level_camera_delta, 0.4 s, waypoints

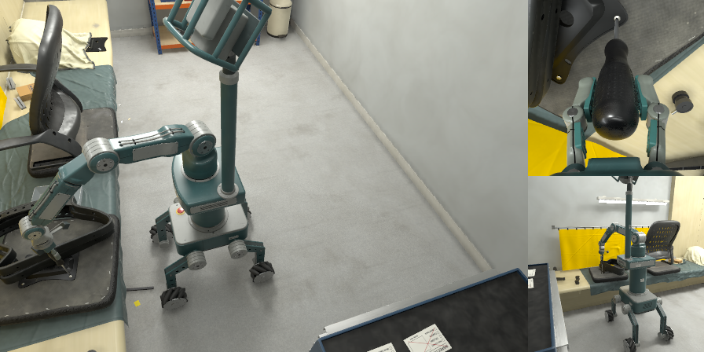R -716 1296 654, 0 100 1, 87 1 -49, 31. Base. Camera 1569, 7 75 65, 100 -9 0

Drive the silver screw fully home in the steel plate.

R497500499500393499469 B500500500
